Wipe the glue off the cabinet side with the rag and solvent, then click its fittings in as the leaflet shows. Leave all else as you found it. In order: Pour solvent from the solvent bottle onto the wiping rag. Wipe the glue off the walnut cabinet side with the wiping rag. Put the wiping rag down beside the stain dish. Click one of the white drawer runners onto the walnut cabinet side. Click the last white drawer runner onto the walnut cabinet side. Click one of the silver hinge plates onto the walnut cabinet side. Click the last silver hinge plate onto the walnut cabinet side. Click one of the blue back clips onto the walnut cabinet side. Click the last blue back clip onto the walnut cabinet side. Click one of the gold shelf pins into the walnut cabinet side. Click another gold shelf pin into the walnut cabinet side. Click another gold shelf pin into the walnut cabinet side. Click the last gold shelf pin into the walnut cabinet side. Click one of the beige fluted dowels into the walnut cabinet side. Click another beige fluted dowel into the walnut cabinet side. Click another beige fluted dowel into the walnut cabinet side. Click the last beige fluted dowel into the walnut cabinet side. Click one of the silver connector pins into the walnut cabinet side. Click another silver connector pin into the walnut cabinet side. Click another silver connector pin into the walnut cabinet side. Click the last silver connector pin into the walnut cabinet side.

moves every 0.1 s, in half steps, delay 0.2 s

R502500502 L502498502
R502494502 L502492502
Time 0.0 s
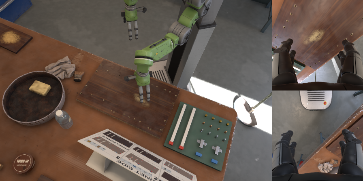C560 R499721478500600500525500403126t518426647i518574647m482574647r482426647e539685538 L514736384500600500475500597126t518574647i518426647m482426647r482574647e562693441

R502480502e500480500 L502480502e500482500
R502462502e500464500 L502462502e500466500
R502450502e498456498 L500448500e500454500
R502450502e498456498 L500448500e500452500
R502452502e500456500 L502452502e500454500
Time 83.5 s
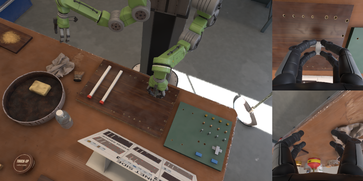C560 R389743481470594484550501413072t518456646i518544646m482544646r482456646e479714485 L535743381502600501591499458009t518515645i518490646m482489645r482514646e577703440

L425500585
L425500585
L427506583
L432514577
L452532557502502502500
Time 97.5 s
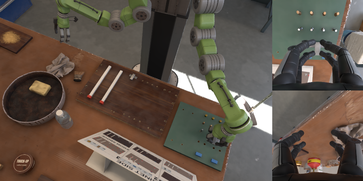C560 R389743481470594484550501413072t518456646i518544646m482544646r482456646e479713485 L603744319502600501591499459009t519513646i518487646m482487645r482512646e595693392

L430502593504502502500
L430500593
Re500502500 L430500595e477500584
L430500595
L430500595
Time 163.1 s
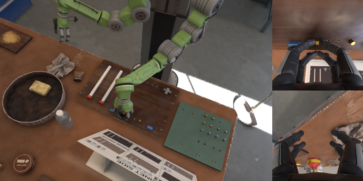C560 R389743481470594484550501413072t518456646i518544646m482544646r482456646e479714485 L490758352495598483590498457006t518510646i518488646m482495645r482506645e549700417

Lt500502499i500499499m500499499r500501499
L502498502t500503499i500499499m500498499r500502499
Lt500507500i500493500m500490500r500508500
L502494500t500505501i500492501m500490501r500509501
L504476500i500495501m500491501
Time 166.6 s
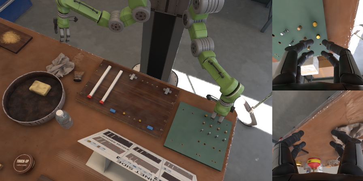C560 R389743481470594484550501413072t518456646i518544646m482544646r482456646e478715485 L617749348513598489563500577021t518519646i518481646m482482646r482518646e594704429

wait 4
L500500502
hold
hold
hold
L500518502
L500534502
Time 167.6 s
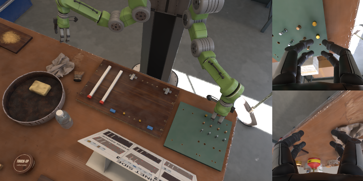C560 R389743481470594484550501413072t518456646i518544646m482544646r482456646e478715485 L617749348513598489563500577021t518519646i518481646m482482646r482518646e594705429

L500538502
L502530502
L502518502
hold
hold
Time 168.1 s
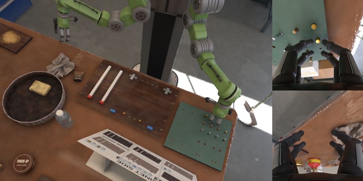C560 R389743481470594484550501413072t518456646i518544646m482544646r482456646e478715485 L617756348513598489563500577021t518519646i518481646m482482646r482518646e594707430

Lt500498500i500502500m500502500r500498500
Lt500495500i500504500m500504500r500496500
Lr500496500
Lt500495500i500504500m500504500r500496500
Lt500495500i500504500m500504500r500496500
Lt500495500i500504500m500504500r500496500
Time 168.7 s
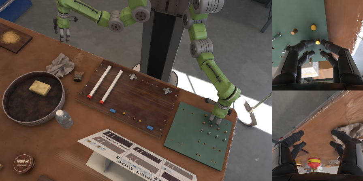C560 R389743481470594484550501413072t518456646i518544646m482544646r482456646e478715485 L617757348513598489563500577016t518515646i518484646m482484646r482516646e594708430

Lt500501500i500499500m500504500r500496500
Lt500501500m500504500r500496500
Lm500504500r500496500
Lm500505500r500495500
Lr500495500
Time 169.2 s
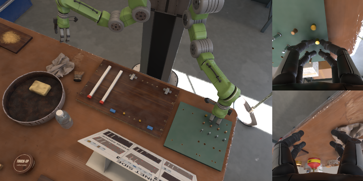C560 R389743481470594484550501413072t518456646i518544646m482544646r482456646e478715485 L617757348513598489563500577011t518513647i518485647m482490646r482510646e594708430

Lt500492497i500510497m500508496r500491496
Lt500497500i500502500m500503500r500497500
Lt500499500i500501500m500503499r500497499
Lt500493496i500511495m500512494r500488494
Lt500485493i500521490m500522488r500478488
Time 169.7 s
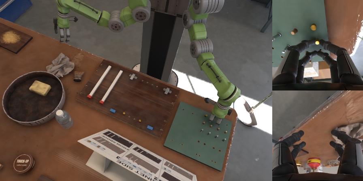C560 R389743481470594484550501413072t518456646i518544646m482544646r482456646e478715485 L617757348513598489563500577008t518511647i518486646m482493647r482506647e594708430

L500494500t500482491i500525487m500526484r500474484
L500476500
L496456502m500525485
L477436506500498500500
L454430513500496500500e487476505
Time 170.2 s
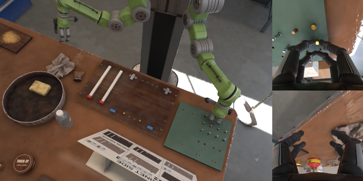C560 R389743481470594484550501413072t518456646i518544646m482544646r482456646e478715485 L617756348514598489563500577006t518510646i518488646m482495646r482505646e594707430

L424448518500494500500e478490514
L399476524502492500500e474504517
Re498500500 L386494531502490502500e472514519
L386498535502490502500e475508524
L391500543502490502500e477504530
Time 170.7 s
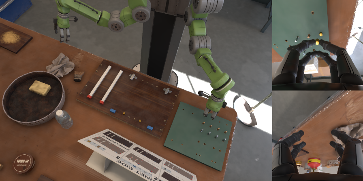C560 R389743481470594484550501413072t518456646i518544646m482544646r482456646e478715485 L603743352515598489560500580006t518509646i518488646m482495646r482505646e590704432

L396500554502490502500e483504532
L401502566502490502500e488508539
Re500498500 L408500575502490502500e492506541
L413500582502490500500e499500544
L419502586502492500500e503496545
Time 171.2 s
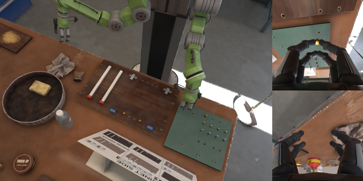C560 R389743481470594484550501413072t518456646i518544646m482544646r482456646e478715485 L575742364515598490553500585006t518509646i518488646m482495646r482505646e585706440

L422502593502492502500e510496543
L426502593502492502500e512496537
L430508591502492502500e513498529
L435518584504492502500e514494522
Re500504500 L453536564504494500500
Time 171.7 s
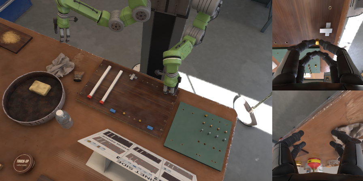C560 R389743481470594484550501413072t518456646i518544646m482544646r482456646e479714485 L554742386516598490547501588006t518509646i518488646m482495646r482505646e586706451

L472548541
L488550519
L495536508
L500522502
L502508502500500502500
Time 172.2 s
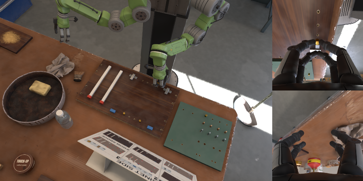C560 R389743481470594484550501413072t518456646i518544646m482544646r482456646e479714485 L544751400517598492543500590006t518509646i518488646m482495646r482505646e589709455

L502500500
hold
L502500500
L504504500502500502500
L504508500504500502500
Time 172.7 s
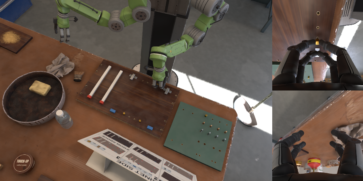C560 R389743481470594484550501413072t518456646i518544646m482544646r482456646e479714485 L544754400516598492543500590006t518509646i518488646m482495646r482505646e589710455

L502510502
L502510502502500500500
L504510500
L504510500
hold
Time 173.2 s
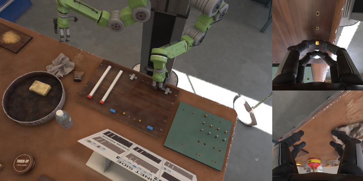C560 R389743481470594484550501413072t518456646i518544646m482544646r482456646e479714485 L544756400515599494543499590006t518509646i518488645m482495646r482505646e589711455

hold
hold
L502508502t500480489i500529485m500530481r500470481
L504514502t500479488i500530483m500531479r500468479
L504516502
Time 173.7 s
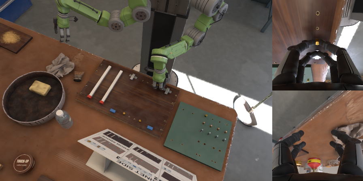C560 R389743481470594484550501413072t518456646i518544646m482544646r482456646e479714485 L544756400515599494543499590006t518510646i518488645m482495646r482505646e589712455

L504518502
Lm500532479
hold
L504504500
L504502500
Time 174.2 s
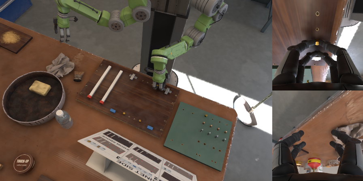C560 R389743481470594484550501413072t518456646i518544646m482544646r482456646e479714485 L544758400514599494543499590005t518509645i518488645m482495646r482505646e589713456

L502502500
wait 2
L504500500t500489495i500516493m500517491r500483491
Lt500499500i500501500m500501500r500499500
Lt500501500i500499500m500499500r500501500
L502500502t500502500i500499500m500499500r500501500
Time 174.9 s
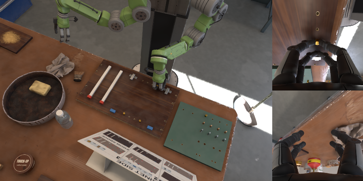C560 R389743481470594484550501413072t518456646i518544646m482544646r482456646e479714485 L544758400515599494543499590006t518509646i518487645m482495646r482505646e589712455

Lt500502499i500499499m500499499r500501499
L502500500t500503499i500499499m500498499r500502499
Lt500506500i500493500m500490500r500510500
L502494500t500505501i500492501r500511500
L502478500t500504501i500494501
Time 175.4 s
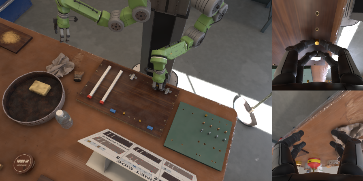C560 R389743481470594484550501413072t518456646i518544646m482544646r482456646e479714485 L544758400515599494543498590012t518512645i518484645m482492646r482508646e589712455

L504462496t500502501i500499501m500496500
L516452484i500502500m500498500
L530452465500502500500i500504500
L546468442500506500500i500503500
L560486424498508500500
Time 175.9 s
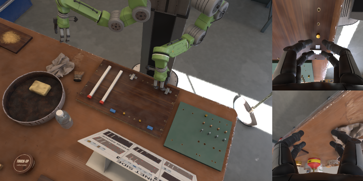C560 R389743481470594484550501413072t518456646i518544646m482544646r482456646e479714485 L546750398515599494543499590023t518518646i518479646m482482646r482518646e589709455

L569496417498508498500
L569498415498508498500
L571498415498508500500e490506459
L575498419498510500500e494498459
L580498426496510498500e500498460
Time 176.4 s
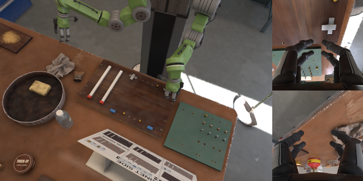C560 R389743481470594484550501413072t518456646i518544646m482544646r482456646e479714485 L561747378514599494549499587021t518518647i518481646m482482646r482518646e585709448

Re500500500 L584498430496510498500e504508458
L591498439496510500500
L598498448496510500500
L602498462496510500500
L603498472498510498500
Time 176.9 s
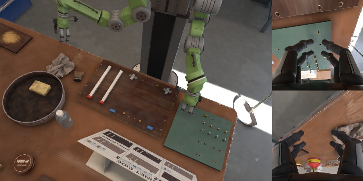C560 R389743481470594484550501413072t518456646i518544646m482544646r482456646e479714485 L582747359514599492556499583021t518518647i518481646m482482646r482518646e585710437

L594500482498510498500
L582504488498508498500
L557512492496506500500
L535518496
L514514499
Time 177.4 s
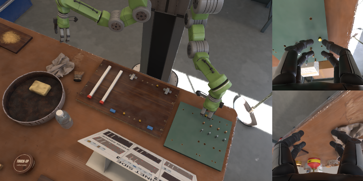C560 R389743481470594484550501413072t518456646i518544646m482544646r482456646e479714485 L604747353513599490562500578021t518518647i518481646m482482646r482518646e590712431

L504504500500500498500
hold
hold
L502518502
L502534502
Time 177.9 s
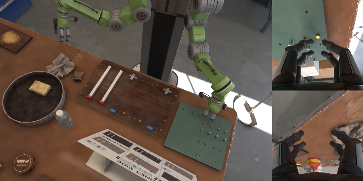C560 R389743481470594484550501413072t518456646i518544646m482544646r482456646e479714485 L608749352513598489563500577021t518518647i518481646m482482646r482518646e591714431

L502538502
L500530502
L500518502
hold
hold
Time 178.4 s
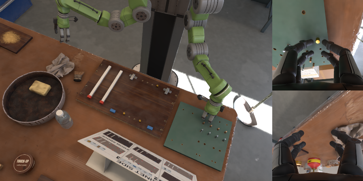C560 R389743481470594484550501413072t518456646i518544646m482544646r482456646e479714485 L608757352513599489563500577021t518518647i518481646m482482646r482518646e591717432

hold
Lt500495500i500504500m500504500r500496500
hold
Lt500495500i500504500m500505500
Lt500495500i500504500m500505500r500496500
Lt500495500i500504500m500505500r500496500
Lt500497500i500504500m500505500r500496500
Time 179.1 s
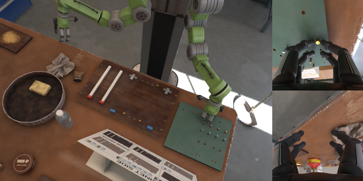C560 R389743481470594484550501413072t518456646i518544646m482544646r482456646e479714485 L608757352513598489563500577014t518514647i518484646m482485646r482515646e591717433

Lt500501499i500499500m500505500r500496500
Lt500501499m500505500r500496500
Lm500505500r500496500
Lr500496500
Lr500495500
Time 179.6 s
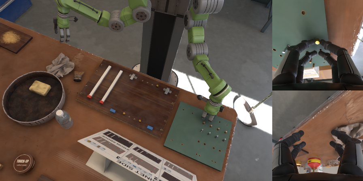C560 R389743481470594484550501413072t518456646i518544646m482544646r482456646e479714485 L608757352513598489563500577011t518512646i518485647m482492647r482510646e591717433

Lt500494498i500510497m500509496r500491496
Lt500487495i500520492m500519490r500482491
Lt500482492i500526487m500527484r500475485
L502486502t500483491
L500466502t500483491
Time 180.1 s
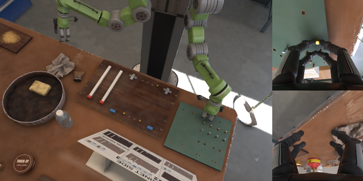C560 R389743481470594484550501413072t518456646i518544646m482544646r482456646e479714485 L608757352513598489563500577007t518511646i518488646m482495647r482506646e591717433

L488444503
L465430504500502500500
L435438507500506500500
L406464511500508500500
L390488517502510500500
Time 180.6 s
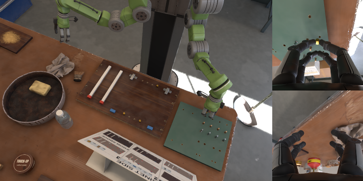C560 R389743481470594484550501413072t518456646i518544646m482544646r482456646e479714485 L603745353514598488564500577006t518510646i518488646m482496646r482506646e590713432

L385496526502510500500
L388498537500510502500
L392500549500508502500e483498532
L397500562502508502500e488500535
L402500570502510502500e494496538
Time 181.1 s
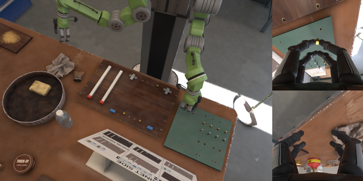C560 R389743481470594484550501413072t518456646i518544646m482544646r482456646e479714485 L578742358513598487570500572006t518510646i518488646m482496646r482506646e585708437

L408500577502510502500
L411502581502510502500
L415502584502508502500e503498530
L415500586502508502500e502502524
L415502586502508502500e498502516
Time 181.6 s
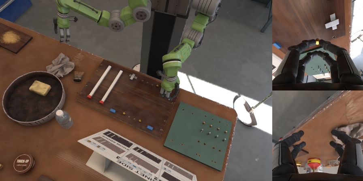C560 R389743481470594484550501413072t518456646i518544646m482544646r482456646e479713485 L551742378512598486576500565006t518510646i518488646m482496646r482506646e584707447

Re500502500 L415500584502508500500e497492510
L417504582502508500500
L419510582502510502500
L433524569502508502500
L455542548
